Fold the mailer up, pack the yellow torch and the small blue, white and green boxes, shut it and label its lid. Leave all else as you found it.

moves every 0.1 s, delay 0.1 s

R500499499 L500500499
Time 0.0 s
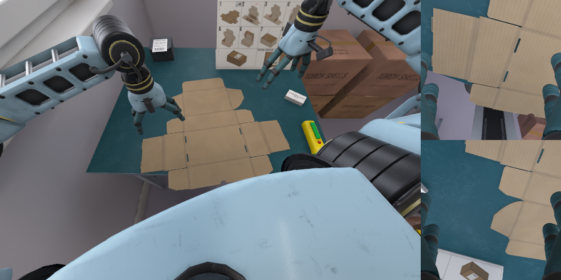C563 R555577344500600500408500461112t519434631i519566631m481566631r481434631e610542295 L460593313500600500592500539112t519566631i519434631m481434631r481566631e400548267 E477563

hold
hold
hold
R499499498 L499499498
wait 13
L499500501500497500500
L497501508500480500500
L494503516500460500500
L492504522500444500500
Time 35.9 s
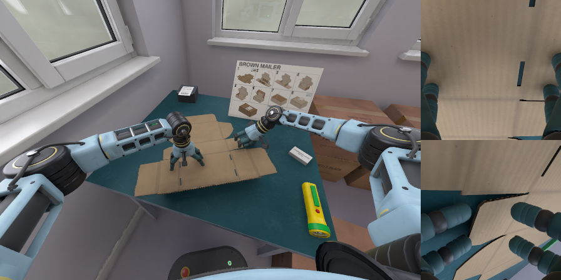C548 R534632363441581505427451452031t519477609i519524609m481525609r481474611e600563297 L474632336500600501401500483112t519567631i519434631m481434632r481567631e414569288 E491547

R489499502502520505500r500505497 Lt500493502i500506502m500502500
R490500503500523504500r500505497
R491500504499524503500r500505498 Lr500490502
R493500504498522502500 Lm500503501r500490503
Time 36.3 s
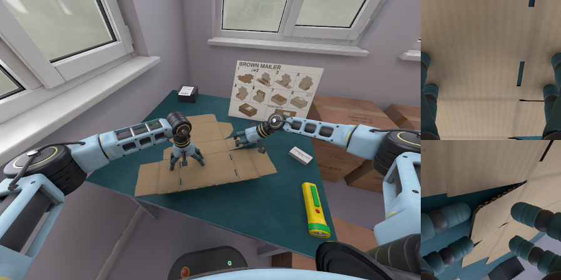C548 R532631364440577522421449465032t519476609i519524609m481525609r481476608e604562293 L474632336500600500401500483112t519566631i519433631m481434631r481567631e414569288 E491547

R495500504497519501500
R497500504497516500500 Li500507503
R499500504497515500500r500503500
R499499504498514500500 Li500508503
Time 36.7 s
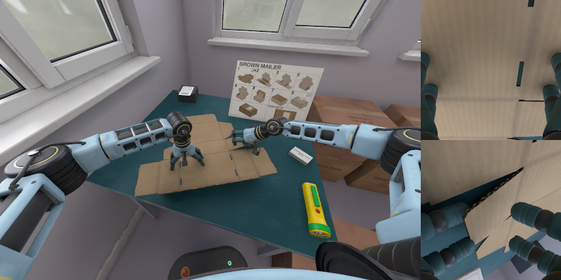C548 R532631365446577533416447485032t519476609i519524609m481525609r481477608e605559292 L474632336500600500401500483112t519566631i519433631m481433631r481566631e415569288 E491547

R500499504498514499500e497488504
R500500504498514499500r500501501 Lm500504502
R501499504498514498500r500500501
R498495503493510498500r500498501
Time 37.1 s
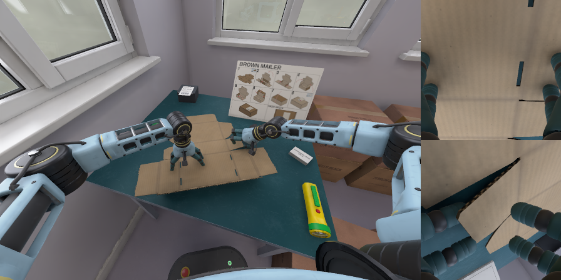C548 R532631367452578539415447500032t519476610i519524609m481525609r481479608e604556293 L474632336500600500401500483112t519566631i519433631m481433631r481566631e415569288 E491547

R493490501488504498500t500500499
R488487499484495497500r500497500 Li500509503
R484487496484487497500t500501499r500498500 Lm500505502
R481488494486481496500 Lr500491504
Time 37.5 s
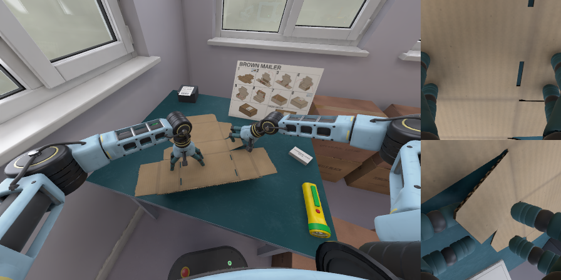C548 R531629367456583535414450511033t519475609i519524609m481525609r481477609e602554296 L474632336500600500401500483112t519566631i519433631m481433631r481566631e415569288 E491547

R481490493488478496500 Lt501493503
R480491492490478494500
R479492492490479493500
R477493492491481490500 Lt500493503
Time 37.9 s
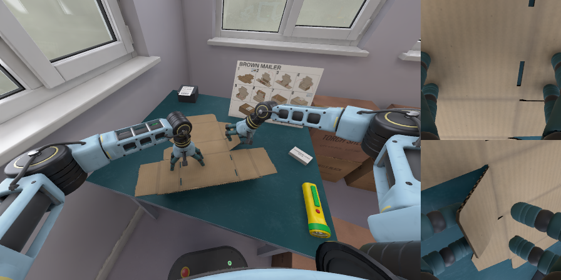C548 R526626364455588513411455499032t519475609i519524609m481525609r481476609e595554301 L474632336500600500401500483112t519566631i519434631m481434631r481567631e415569288 E491547

R473493492491484487500t500502500
R465497492494489486500 Lr500490504
R458501492497494487500 Lr500489503
R455512492500498491500 Lt500493502
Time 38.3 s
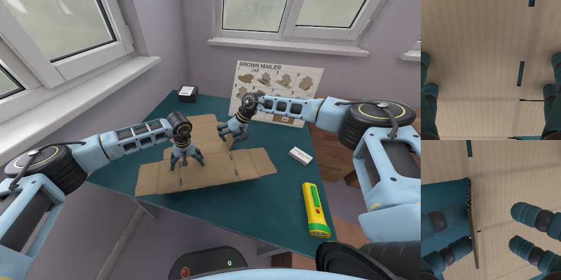C548 R518624361465594496408465485032t519476609i519524609m481525609r481476609e584553307 L474632336500600500401500483112t519566631i519434631m481434631r481567631e415569288 E491547

R457521493 Li500509503
R466526494 Lt500493502
R477524497
R492510499t500500499
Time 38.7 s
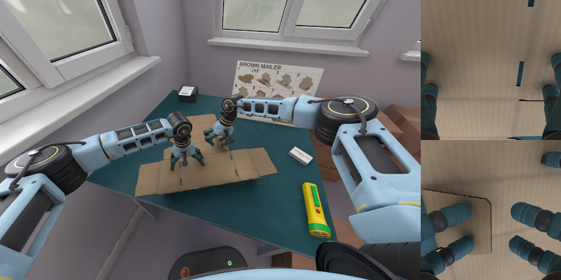C548 R505629359473596495405472483031t519477609i519524609m481525609r481476609e572554311 L474632336500600500401500483112t519566631i519433631m481433631r481566631e415569288 E491547

R506493502t500499500
R523479504e518486496
R536472507
R540462507499500503500 Lm500506502
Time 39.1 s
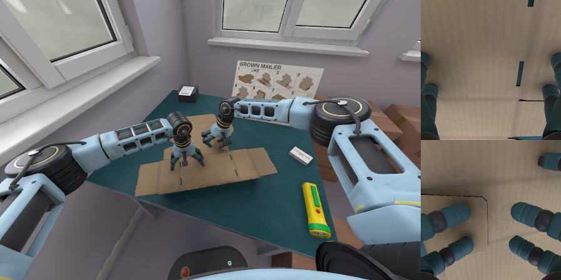C548 R505629359473596496405472484031t519476609i519524609m481525609r481476609e572554311 L474632336500600500401500483112t519566631i519433631m481433631r481566631e415569288 E491547

R536453507499500505500
R524460505499500505500 Li500510503
R513475503
hold
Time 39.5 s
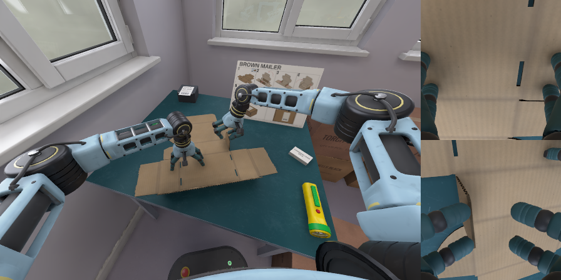C548 R516616361469595496406469484032t519476609i519524609m481525609r481476609e582548307 L474632336500600500401500483112t519566631i519434631m481434631r481566631e415569288 E491547

Li500510504
hold
Lt499493502
hold
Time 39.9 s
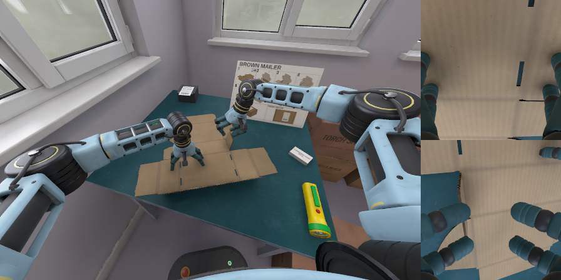C548 R517613361468595495407468484032t519476609i519524609m481525609r481476609e583547307 L474632336500600500401500483112t519566631i519433631m481434631r481566631e415569288 E491547

Li500511504
R500501501 Lt500493503r500490504
hold
hold
R499501501
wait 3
R510499481504482500500t500491507i500509507m500508507r500491507
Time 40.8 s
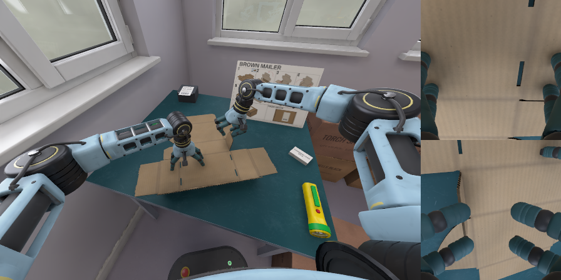C548 R517613361468595495407468484032t519476609i519524609m481525609r481476609e583547307 L474632336500600500401500483112t518566631i519434631m481434631r481566631e415569288 E491547

R521496461509464500500t500482518i500522522m500521522r500479522 Li500511503r500489503
R530494445514449500500t500473520i500526520m500526520r500474520
R533493438515444500500
R534493437516442499500i500511504m500511504r500489504 Lm500506503
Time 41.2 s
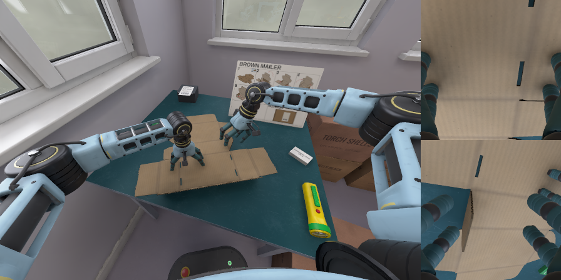C548 R525612347471595494423473442082t519450630i519548630m481549630r481452629e596546300 L474632336500600500401500483112t518566631i519434631m481434631r481566631e415569288 E491547

R534493436515441499500
R534493436515441499500e543502456
R534493436515441499500 Li500511504
R533493436515442499500
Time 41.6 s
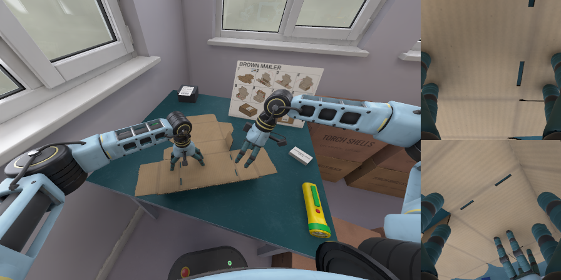C548 R535610330475597495467486407090t519447631i519553631m481553631r481447631e607547290 L474632336500600500401500483112t518566631i519434631m481434631r481566631e415569288 E491547

R531497441514444499500
R523509458511455499500
R515523480507468499500
R505535505503482499500
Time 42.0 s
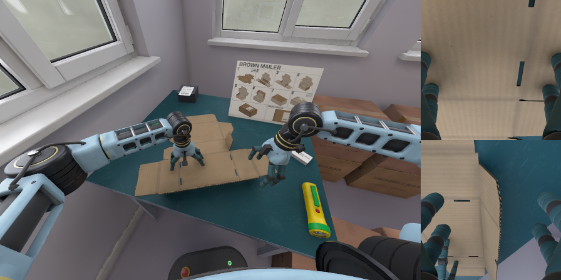C548 R545611312478598497526503404090t519447631i519553631m481553631r481447631e619552272 L474632336500600501401500483112t518566631i519434631m481434632r481566631e415569289 E491547

R498539524501491499500 Lm500506502
R493530539
R489518549e477493538
R483508553 Lr500490504
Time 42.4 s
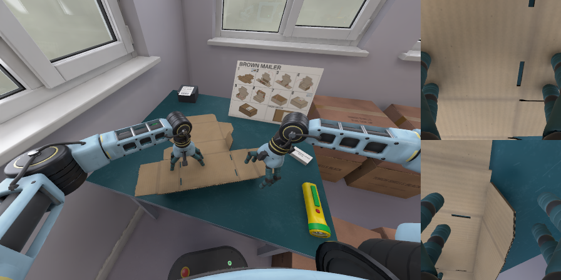C548 R544621319479598496534503406090t519447631i519553631m481553631r481447631e617553277 L474632336500600501401500483112t518566631i519434631m481434631r481566631e415569289 E491547

R475503552
R464503544 Lm500506502
R454505533501502500500 Lm500506501
R448509516500506500500
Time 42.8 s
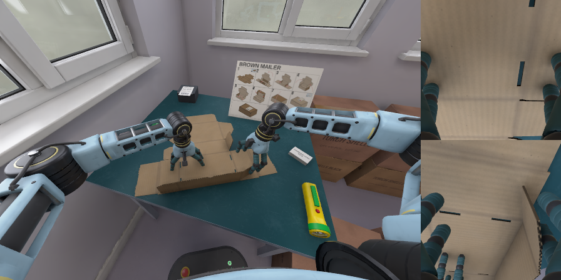C548 R536622335480598495534503406090t519447631i519553631m481556631r481447631e607551290 L474632336500600501401500483112t518566631i519434631m481434631r481566631e415569288 E491547

R447513501499511500500m500496501
R455515485498514500500m500495501e476500518
R466514475498514500500 Lt500492502r500489503
R480510473499510500500
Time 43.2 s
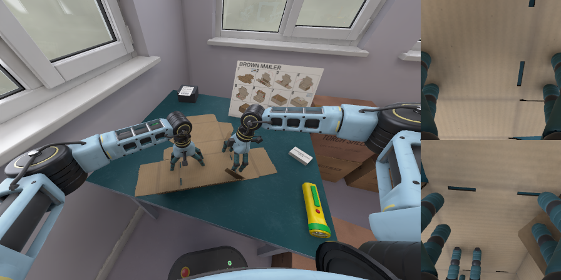C548 R521626335480598496524501403090t519447631i519553631m481552631r481447631e596551300 L474632336500600500401500483112t519566631i519434631m481434631r481567631e415569288 E491547

R490505477
R498495490
R503483502m500501500 Lm500506503r500489504
R510467508499501500500m500502500 Lt500492503
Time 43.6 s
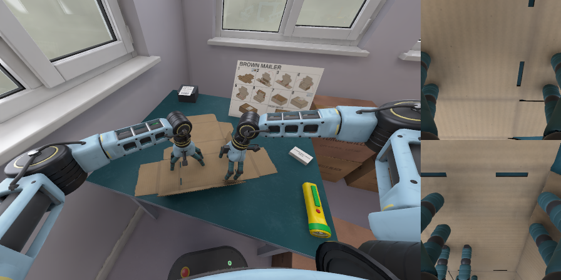C548 R518626329479598497517501402090t519447631i519553631m481550632r481447631e595550300 L474632336500600500401500483112t519566631i519434631m481434630r481566631e415569288 E491547

R516454509499502500500
R523445503499503500500m500503499 Lm500506503
R526444498499503500500
R521458496 Lt500493503
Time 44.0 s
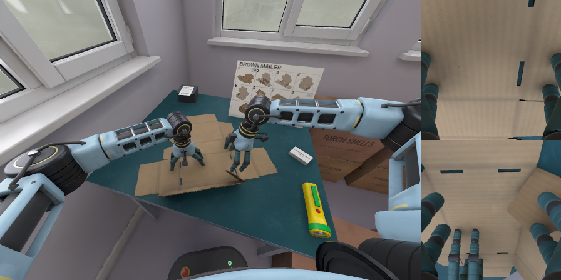C548 R524610331479598497515500401090t519447631i519553631m481553631r481447631e601545295 L474632336500600501401500483112t519566631i519434631m481434631r481566631e415569288 E491547

hold
Lm500506502
R500498500499500499500
hold
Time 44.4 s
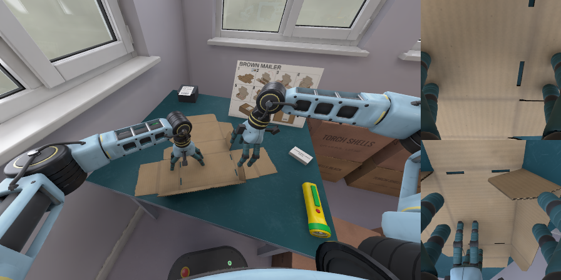C548 R527604330479598497514500401090t519447631i519553631m481554631r481447631e604544292 L474632336500600501401500483112t519566631i519434631m481434631r481566631e415569288 E491547

hold
hold
hold
R491502503498520497500t500506500i500495500m500494500r500506500e492492506 L497501499t500489501i500512501m500510500r500488501
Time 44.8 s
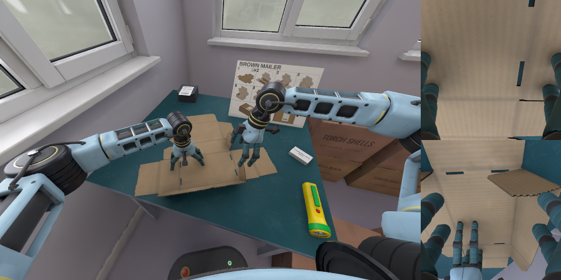C548 R527604330479598497514500401090t519447631i519553631m481554631r481447631e604544293 L474632336500600501401500483112t519566631i519434631m481434631r481566631e415569288 E491547

R482503505496541495500e482487513 L496488500t500487500i500513500m500513500r500487500
R474503507495557493500t500506500i500495500m500494500r500506500 L493477502500500498500
R471502506495564492500t500501500i500498500m500498500r500502500 L488470504501501495500t500489500i500511500m500512500r500489500
R471502505495566491500t500506501i500491501m500490501r500510501 L478475507501503489500t500489499i500511500m500511500r500489500
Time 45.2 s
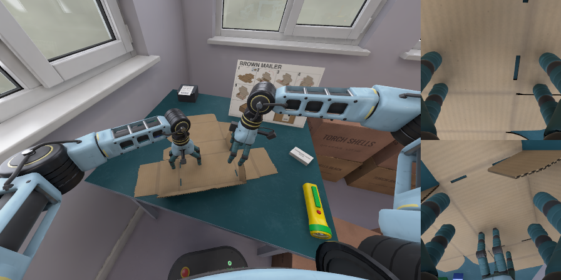C548 R522605330484599500472495404079t519453631i519548631m481548631r481453631e600541294 L473628335501600500401501483092t519553631i519446631m481446631r481554631e414567287 E491547

R471503505495566491500t500502500i500497500m500497500r500502500 L468485511501506483500t500489494i500511496m500511496r500489496
R471505506495564492500t500505500i500492500m500492500r500508500e456487520 L460495516502507478500t500488488i500511491m500511490r500489491
R472509507496560493500t500499500i500501500m500502500r500498500 L455500518502508475500t500484483i500515484m500515484r500485484
R475520506497548494500t500498500i500502500 L454502519503508474500t500487486i500515484m500515484r500485484
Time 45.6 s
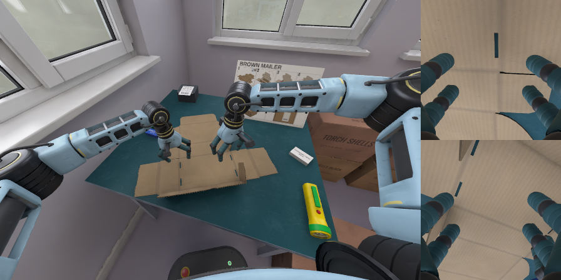C548 R514606333495600501416496446069t519457631i519542631m481542631r481459631e587537302 L464624340519598500402519489062t519538623i519459626m481460626r481540626e405567282 E491547

R479533505498534496500r500496500 L455503518503508474500t500490490i500512487m500512488r500488487
R483547505499519498500 L461503516502507477500t500497496i500508491m500508491r500492491
R486555505 L468503513502506481500t500498498i500503497m500503497r500498497
R490554503 L480503508501504488500t500498499i500502498m500502498r500498498
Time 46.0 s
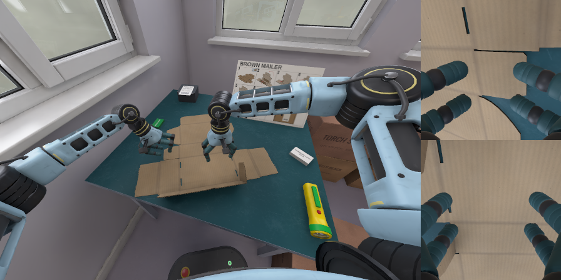C548 R507619335501600499402500482074t519455631i519545631m481545631r481455631e574540308 L450624346547588499412547499036t519526610i519474611m481474610r481526611e397572275 E491547

R495547501 L490503504501502493500t500498499i500503499m500502499r500497499
R498535500501500501500 L497503500t500495497i500509496m500508496r500491496
R501524499 L500503499t500499499i500502499m500502499r500498499
R501514499 Lt500501500i500498500m500499500r500502500
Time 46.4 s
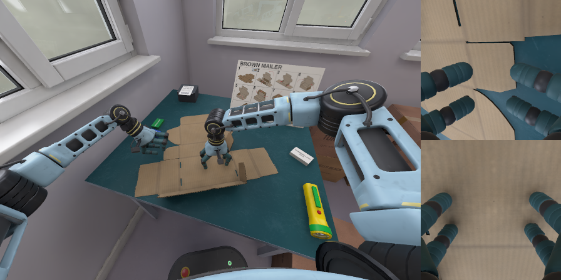C548 R505631336500600500401500483074t519455631i519545631m481545631r481455631e570546310 L448625347553585499415553501026t519522608i519480608m481479608r481520608e396573274 E491547

L501503500i500496501
R501510499 L501504501
L501504501
L501503500
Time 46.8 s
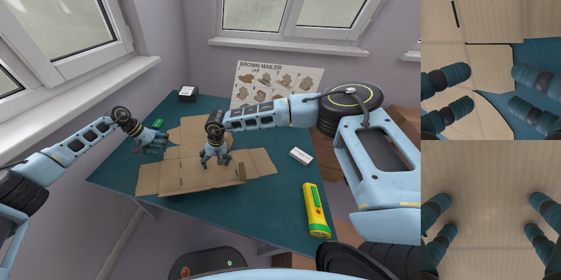C548 R505631336500600500401500483074t518454631i519544631m481544631r481455631e570546310 L448626348553585499415553500032t519524609i519476609m481476609r481524609e397574275 E491547

L501503500
L501503500
Ri500502500m500502500 L501503501
Rt500501501 L501503501
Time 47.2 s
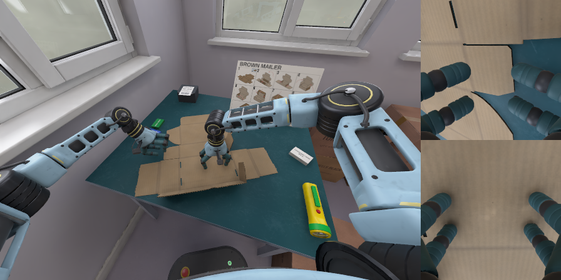C548 R505631337500600500401500483074t518454631i519544631m481544631r481454631e570546311 L448627348553585499415553500032t519524609i519476609m481476609r481524609e397574275 E491547

Rr500501501 L501503500
Ri500502501m500502501 L501503500
L501503500
L501503500
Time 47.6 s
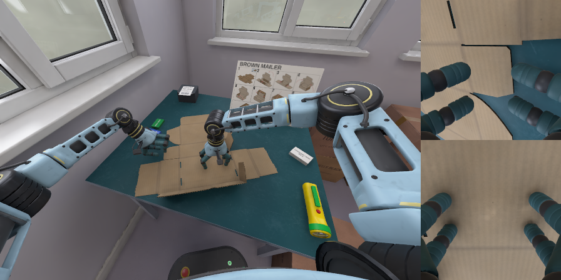C548 R505631337500600500401500483074t518454631i519544631m481544631r481455631e570546311 L448628348553585499415553501032t519524609i519476609m481476609r481524609e397575275 E491547

Rt500501500 L501503500
Ri500503500m500503500 L500503500
L500504501
L501506501
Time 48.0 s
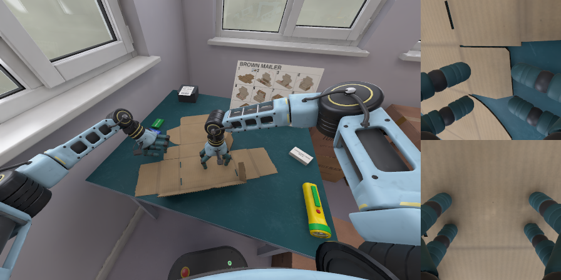C548 R505631337500600500401500483074t518455631i519545631m481545631r481455631e570546311 L448629348553585499415553501032t519524609i519476609m481476609r481524609e397575275 E491547

Rt500501500 L501509501
L502513500
L502516500
L502513500
